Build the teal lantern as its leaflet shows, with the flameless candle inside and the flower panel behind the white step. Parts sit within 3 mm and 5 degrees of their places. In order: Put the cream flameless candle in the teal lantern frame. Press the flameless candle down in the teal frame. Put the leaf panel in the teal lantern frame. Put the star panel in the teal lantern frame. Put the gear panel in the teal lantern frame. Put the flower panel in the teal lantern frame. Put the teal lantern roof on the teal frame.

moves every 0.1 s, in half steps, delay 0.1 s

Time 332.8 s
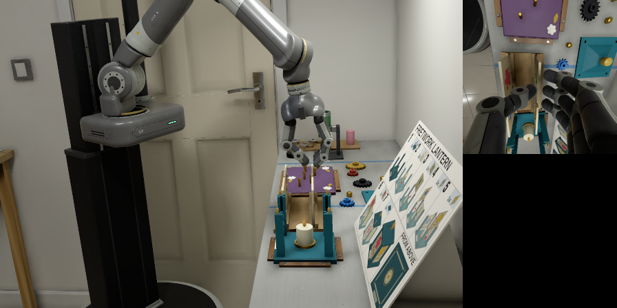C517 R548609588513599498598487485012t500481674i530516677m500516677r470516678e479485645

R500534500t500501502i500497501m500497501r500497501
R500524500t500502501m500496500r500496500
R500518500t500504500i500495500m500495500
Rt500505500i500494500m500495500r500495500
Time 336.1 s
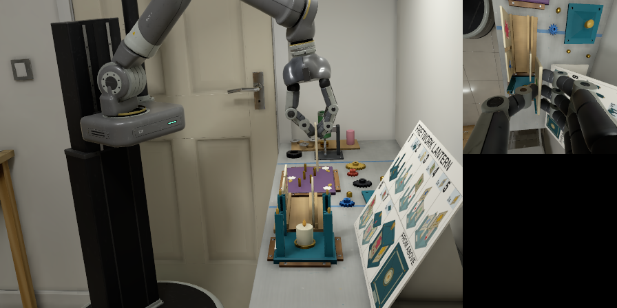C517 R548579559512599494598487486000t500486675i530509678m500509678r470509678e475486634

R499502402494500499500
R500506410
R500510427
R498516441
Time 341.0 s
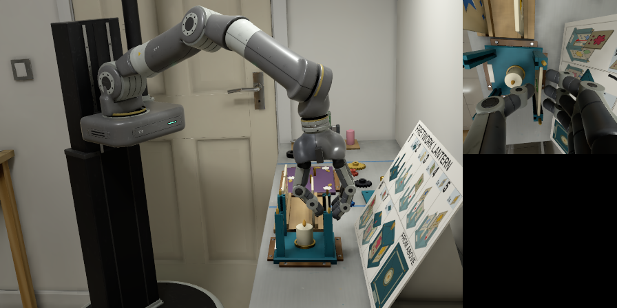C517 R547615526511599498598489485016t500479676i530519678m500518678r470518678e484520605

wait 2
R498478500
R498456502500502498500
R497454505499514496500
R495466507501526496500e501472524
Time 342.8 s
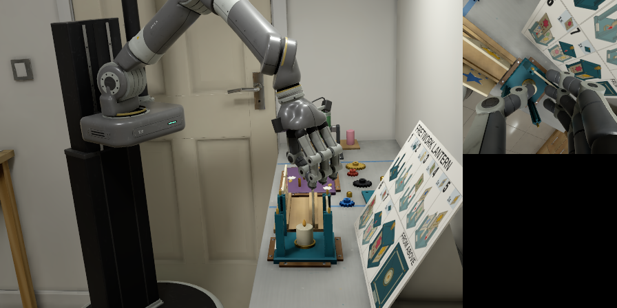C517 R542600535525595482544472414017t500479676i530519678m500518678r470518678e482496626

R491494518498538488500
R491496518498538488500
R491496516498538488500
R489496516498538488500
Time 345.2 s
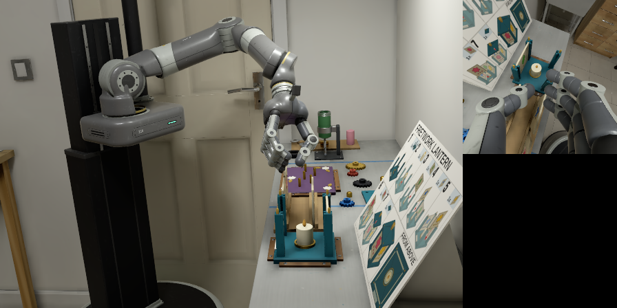C517 R531597558496570429401489494017t500479676i530519678m500518678r470518678e502535700

R493504516491534487500
R489504518494530489500
R485510527496520493500
R482516534497508496500
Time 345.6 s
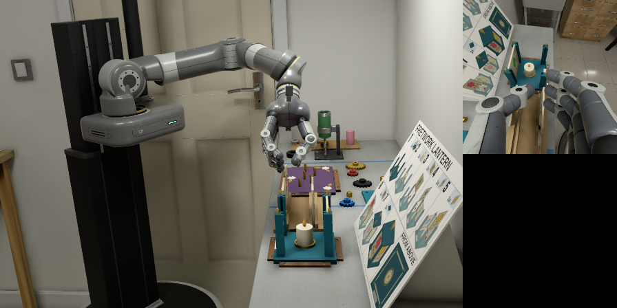C517 R529597562487567427401497515017t500479676i530519678m500518678r470518678e502547704

R483522528
R491524516
R497516505
hold
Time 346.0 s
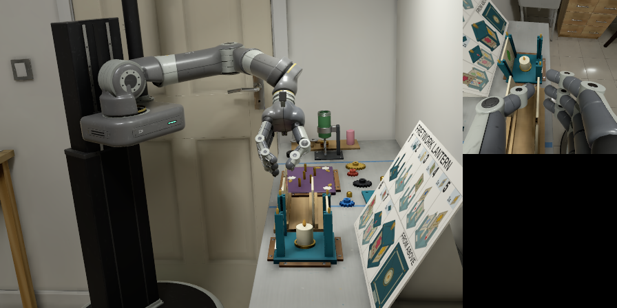C517 R527602567487567427401498516017t500479676i530519678m500518678r470518678e499551709

hold
R502514500
R502530502
R502548502
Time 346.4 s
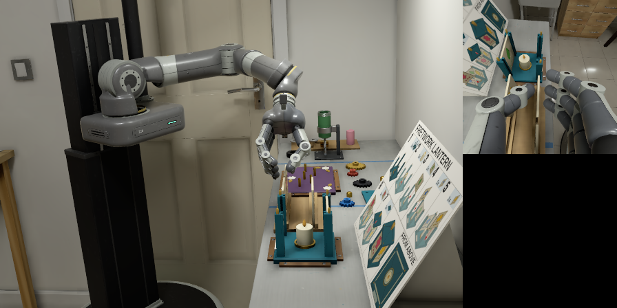C517 R527606567487567427401498517017t500479676i530519678m500518678r470518678e500553709

R500556500
R498556498
R500548500t500504500i500495500m500496500r500496500
R500534500500500500500t500505500m500495500r500495500
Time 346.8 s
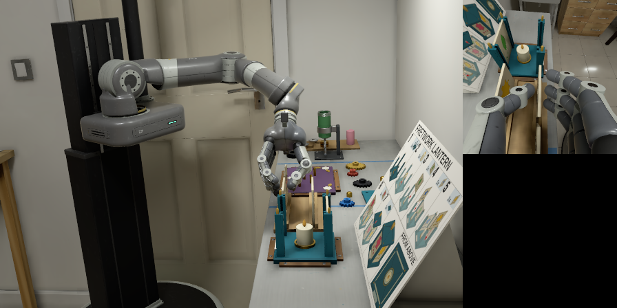C517 R527616567486567427401498517016t500479676i530519678m500518678r470518678e500559709

R500518500t500505500i500494500m500495500
R498508500t500505500i500494500m500495500r500495500
Rt500505500i500494500m500495500r500495500
Rt500505500i500494500m500495500r500495500
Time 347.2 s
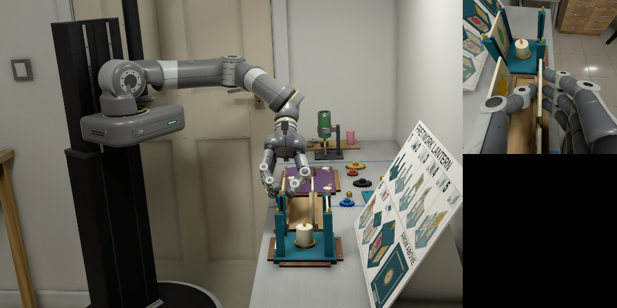C517 R527620567486567427401498517004t500485676i530511679m500512678r470512678e500562709

R500500500t500499500i500499500m500495500r500495500
Rt500505498i500497498m500498499r500498499
R500500500t500514494i500493497m500494497r500494497
R500494500t500522489i500489495m500491495r500491495
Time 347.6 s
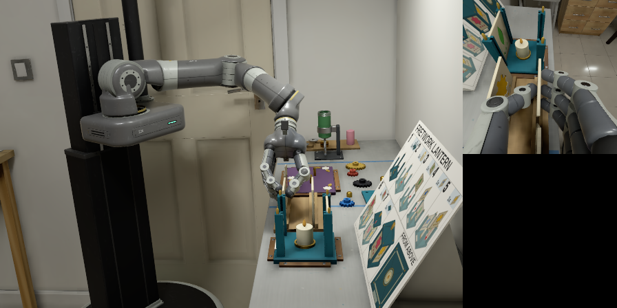C517 R527620567486567427401498517002t500485676i530510678m500510679r470510678e500562709

R500486500t500523488i500488495m500489495r500490495
R500470500i500487495r500489495
R500458500t500522489
R500460500m500489495
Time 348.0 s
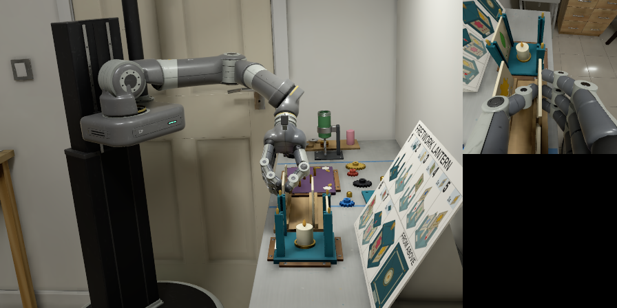C517 R527615567486567427401498517000t500487675i530509678m500510678r470510678e500560709

R500472500
R500484498
hold
hold
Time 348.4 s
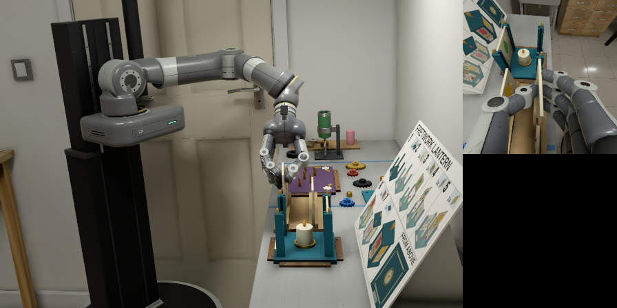C517 R527610567487567427401498517000t500487675i530509678m500510678r470510678e500556709

R500500500
R500496500
R500478500
R500456500
R500432500e500468498
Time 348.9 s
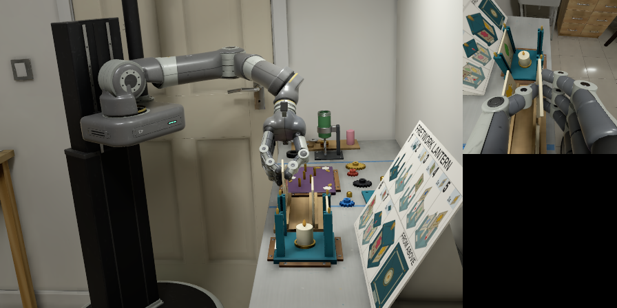C517 R527605567487567427401498517000t500487675i530509678m500510678r470510678e500553709

R500416500502498502500
R500436498511488502500
R498462492519478504500
R498476490521472504500
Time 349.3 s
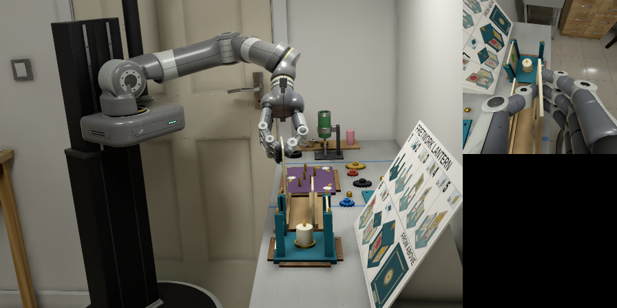C517 R527592567490571430401496510000t500487675i530509678m500509678r470510678e499542709

R500482492521470504500
R498484490519470502500
R500484488517468503500
R501486485515468501500
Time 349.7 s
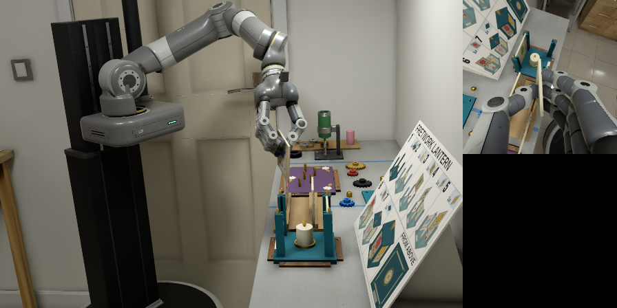C517 R527589565503581441401493486000t500487675i530509678m500509678r470510678e496518700

R501486484514466499500
R500488482512464500500
R500490482510464498500
R500492482507466496500
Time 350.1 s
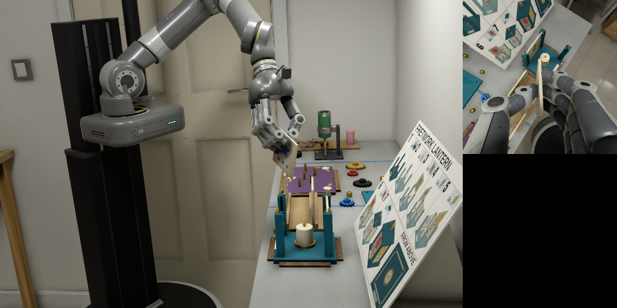C517 R528586561519586453410496456000t500487675i530509678m500509678r470510678e486494682

R500492482505464495500
R502494481500464492500
R502496479498464490500
R500496482498464490500
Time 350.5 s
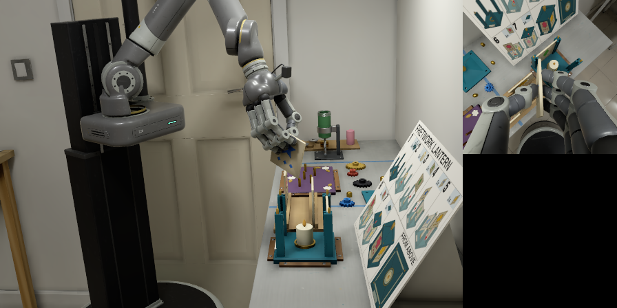C517 R529585557533586460423500436000t500487675i530509678m500509678r470510678e478483670

R500498482496466489500e449466431
R500498482493466487500e456476435
R501500484491468485500e463482438
R500500482491468484500e472490442
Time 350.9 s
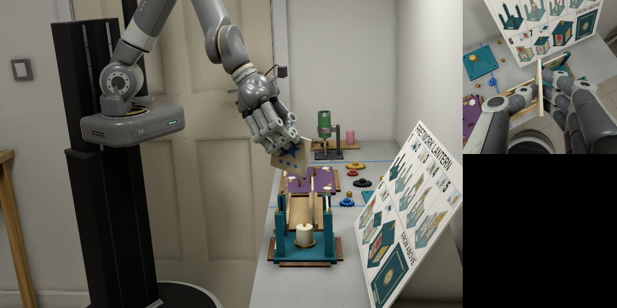C517 R530584553552580468445502416000t500487675i530509678m500509678r470510678e465474651

R501502484488468482500
R501504484488470482500
R501504484488472482500
R501504484486474480500
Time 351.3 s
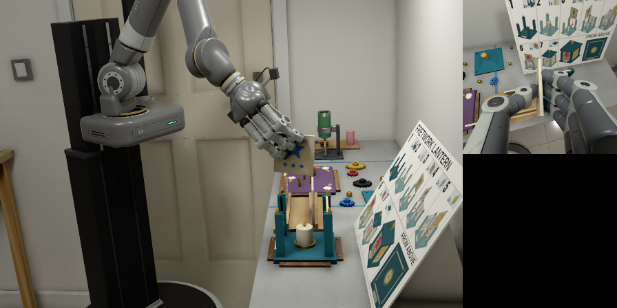C517 R530584550566571474463500407000t500487675i530509678m500509678r470510678e463474643

R500506482488478482500
R504512471491484487500
R509518464496492493500
R506522470
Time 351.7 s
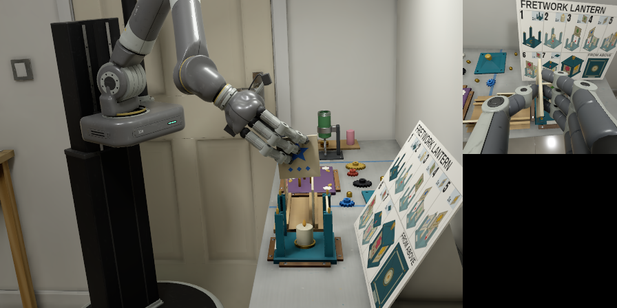C517 R532587543577561479477496403000t500487675i530509678m500509678r470510678e466480631

R503522485
R501514494
hold
hold
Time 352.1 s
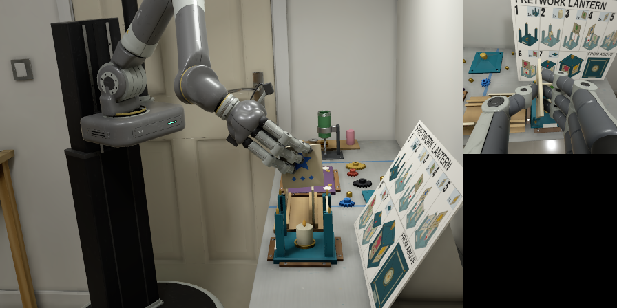C517 R532590541577560480478496403000t500487675i530509678m500509678r470510678e468482628

R498498502498500500500
hold
R500500500
hold
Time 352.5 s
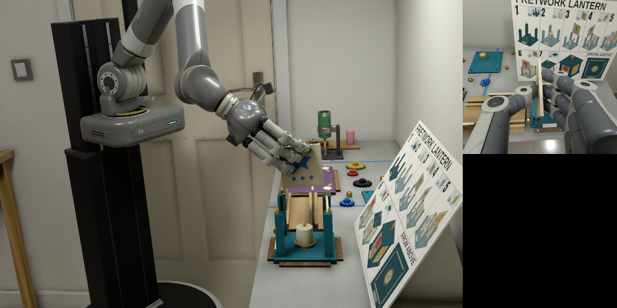C517 R532590541577560479478495403000t500487675i530509678m500509678r470510678e468482629

R502508500
R502514502
R500516502
R500514502
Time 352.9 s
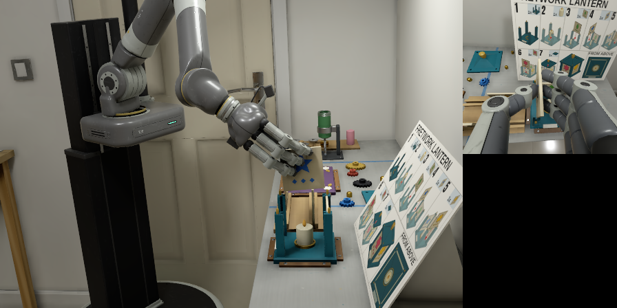C517 R533592541577560479478495403000t500487675i530509678m500509678r470510678e469483628

R500512500
R500510500
R498508500
R496506501
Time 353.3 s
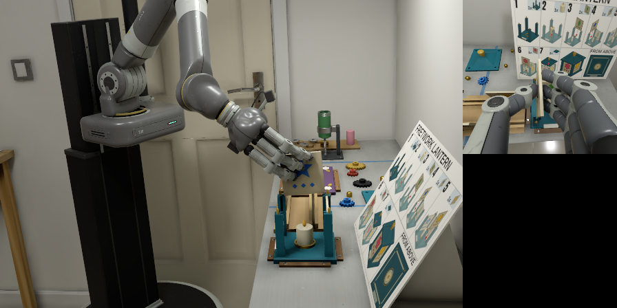C517 R533594541577560479478495403000t500487675i530509678m500509678r470510678e470484627

R500506500501500506500
R506506499502500510500
R508508498502500510500
R506510499502500508500
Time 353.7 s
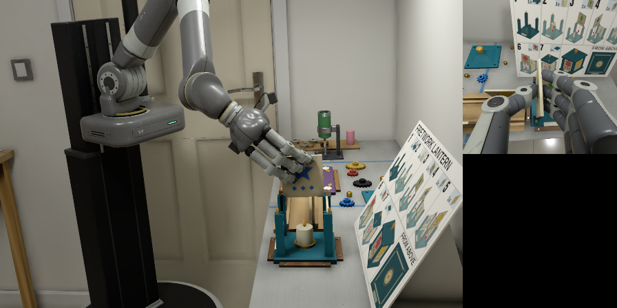C517 R533596541574565480478495403000t500487675i530509678m500509678r470510678e471485628

R504506499
R500502500
Rt500521490i500487494m500488495
hold
R500502500
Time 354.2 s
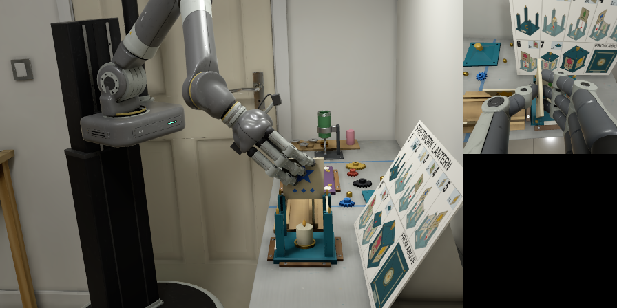C517 R534597541573566480478495403000t500487675i530509678m500509678r470510678e472486628

R500514500
R500528500
R500546500
R500560500e529536484
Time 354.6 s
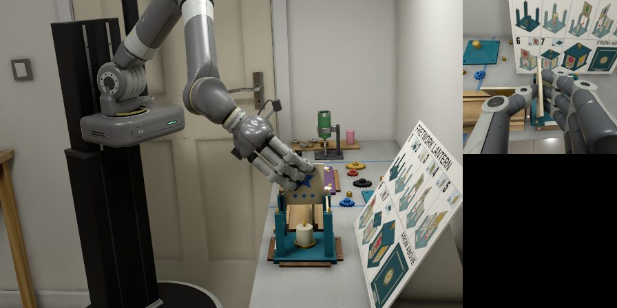C517 R534601541573566480478495403000t500487675i530509678m500509678r470510678e473487626

R500564500
R500560502
R498548500
R500536500
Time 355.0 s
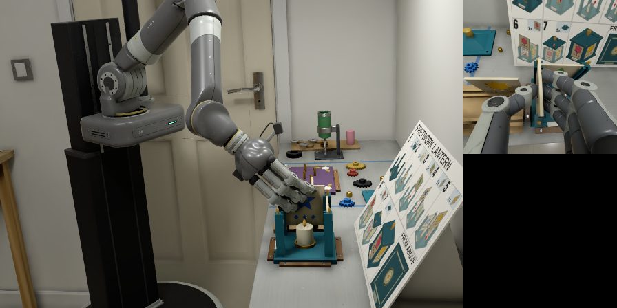C517 R534615541573566480478495403000t500487675i530509678m500509678r470510678e479496622

R500522500
R500512500t500516493i500490496m500491497r500492497
R498506500t500506498i500497499m500497499r500497499
Rt500499500i500501500m500501500r500501500
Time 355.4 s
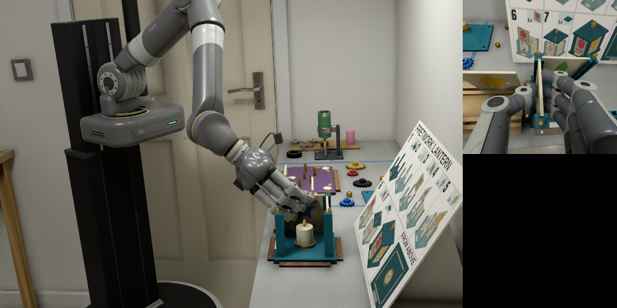C517 R534620541573566480478495403000t500487676i530509678m500510678r470510678e481500620

R500502500t500498500i500502500m500502500r500502500
Rt500497500i500503500m500503500r500503500
Rt500496500i500504500m500504500r500504500
Rt500493500i500508500m500507500r500506500
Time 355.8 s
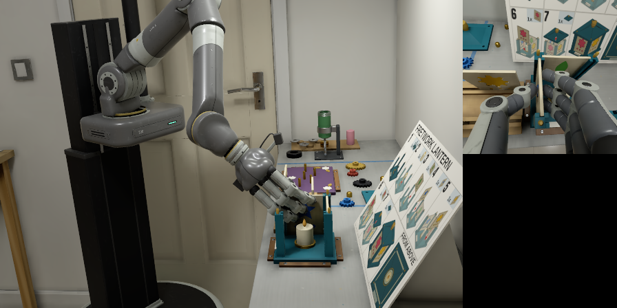C517 R534620541573566480478495403005t500484676i530512679m500512678r470513678e481500620

Rt500496500
hold
Ri500501500
Rr500501500
hold
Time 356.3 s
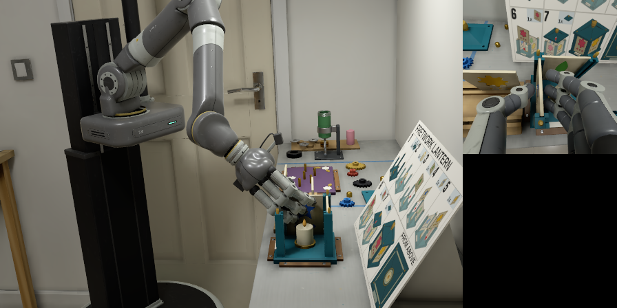C517 R534620541573566480478495403016t500479676i530518679m500519678r470518678e481500620

hold
R500478500
R500452500
R498430502500502502500
R500422502503506504500
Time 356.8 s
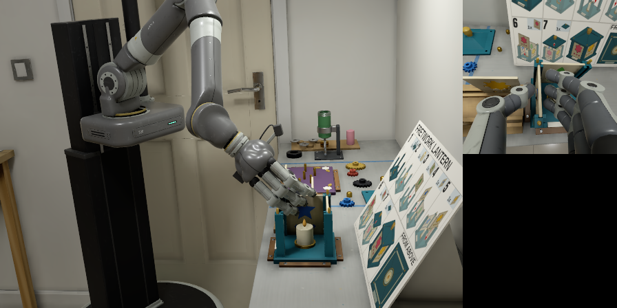C517 R534613541573566480478495403016t500479676i530518679m500519678r470518678e479496621

R503442504508516511500
R505470503511524516500
R507484505514528518500
R505486507512532518500e514490552
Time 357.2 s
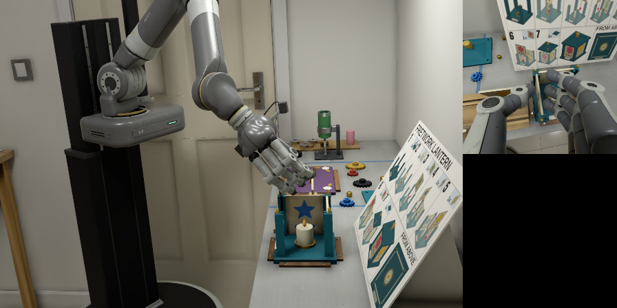C517 R534602542562575475462500407016t500479676i530518679m500519678r470518678e476486633

R506486509509534516500e520496557
R508486511509534516500e524502556
R508488511507534515500e530512559
R509490513505536513500
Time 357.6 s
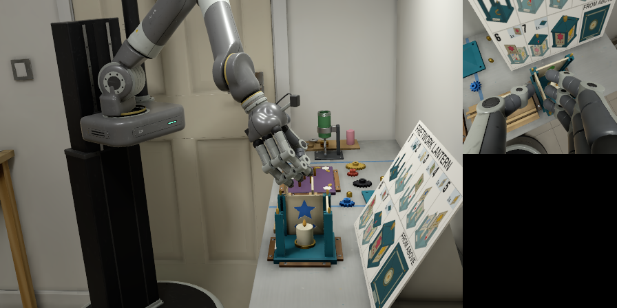C517 R535599544547582468442501418016t500479676i530518679m500519678r470518678e479486642

R509494516502536512500
R511496516500536510500
R509498515498538509500
R511498516497538507500
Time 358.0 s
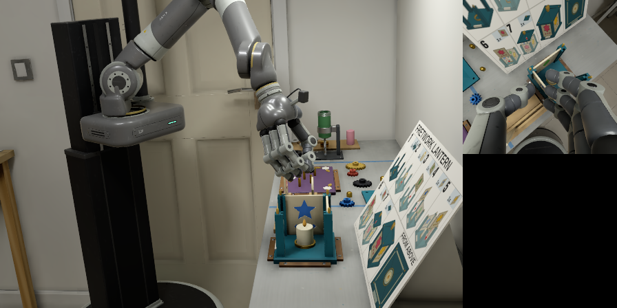C517 R536598547530586459422497437016t500479676i530518679m500519678r470518678e488492657

R512500518495536505500
R509502516491536504500
R509502516489536504500
R510502518486536503500
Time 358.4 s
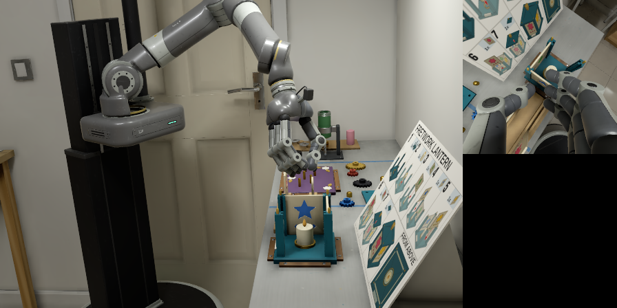C517 R538598550514584448408492462016t500479676i530518679m500519678r470518678e498507673

R509502516484536501500
R507504515482534500500
R509506515480532500500
R507506515479532498500
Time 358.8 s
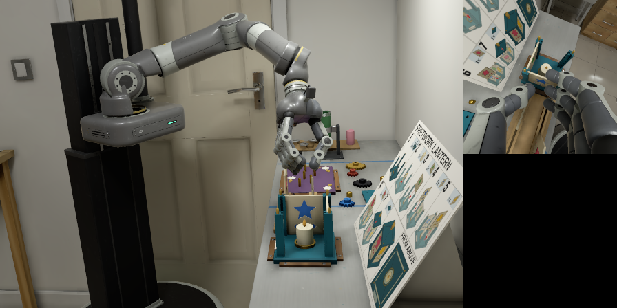C517 R540598554496576435401488492016t500479676i530518679m500519678r470518678e505533690

R509506513477530498500
R507506513477528498500
R507506513477526498500
R509504515479524498500
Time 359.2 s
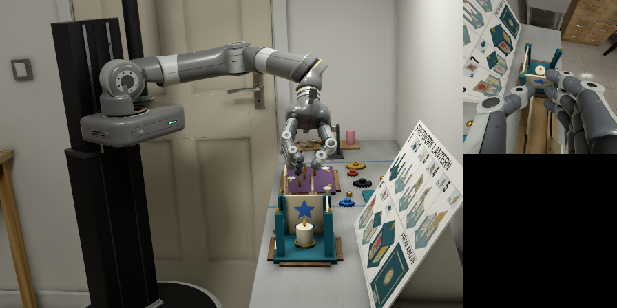C517 R541599557482564425402491516016t500479676i530518679m500519678r470518678e506555695

R513508524485516499500
R515512534492508500500
R513512532
R511512524
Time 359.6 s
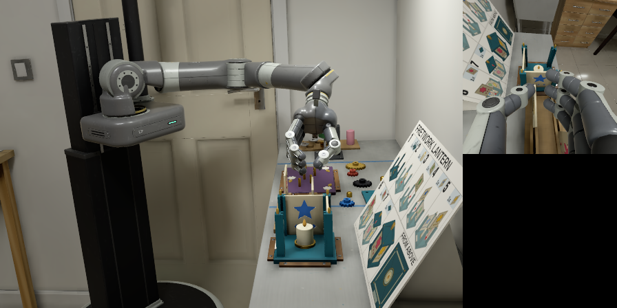C517 R544601563477558422403493524016t500479676i530518679m500519678r470518678e504564698

R507508513
hold
hold
hold
R500516498500502500500
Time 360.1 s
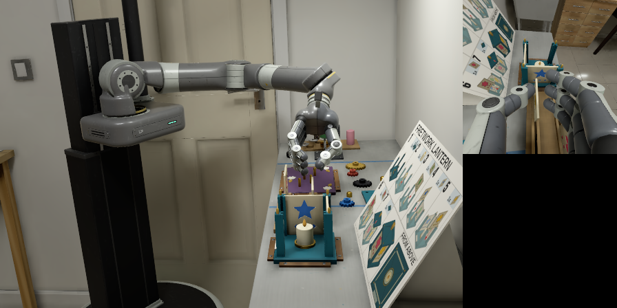C517 R545602565477558422403493524016t500479676i530518679m500519678r470518678e504565699

R500534498
R500550500
R500560500e495542497
R500560500
